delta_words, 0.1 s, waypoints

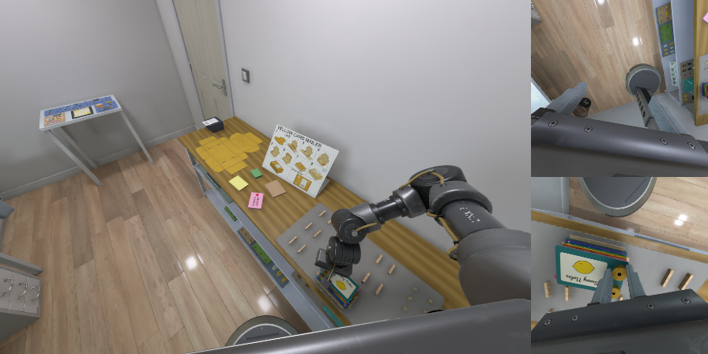R 231 733 209, 0 100 0, -92 0 39, 24. L -501 250 158, 0 100 0, 99 0 12, 110. Base. Head -7 46. Camera 820, 0 72 70, 100 0 0

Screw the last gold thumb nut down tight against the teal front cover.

R up 1 cw 11 close 3 L left 1 near 1 B500500500 E502500
